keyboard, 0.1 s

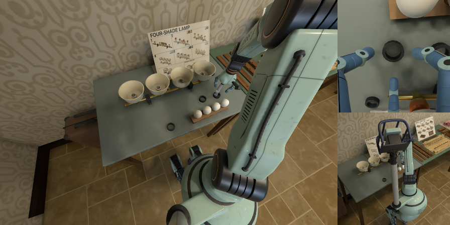R 324 566 465, 0 100 -1, -99 0 17, 68, tips 0 -44 146, 36 21 147, -36 21 147. Base. Head -22 62. Camera 625, 0 88 47, 100 0 0

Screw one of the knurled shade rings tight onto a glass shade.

> thumb 0 -2 1 index 5 3 1 middle -5 3 1
